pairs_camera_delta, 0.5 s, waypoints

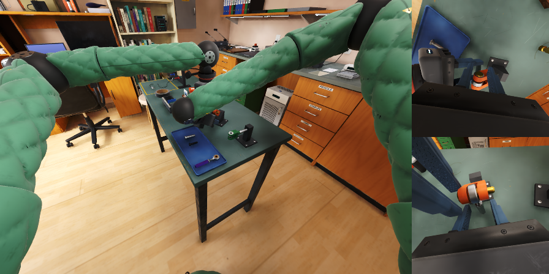R 27 -78 648, 46 4 89, 81 37 -44, 44. L 5 -134 631, 0 77 64, 58 -52 62, 32. Camera 403, 0 -77 -64

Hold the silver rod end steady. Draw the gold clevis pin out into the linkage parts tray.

R: position x=+1 y=+0 z=+1 grip=-40 | L: position x=+1 y=+1 z=+0
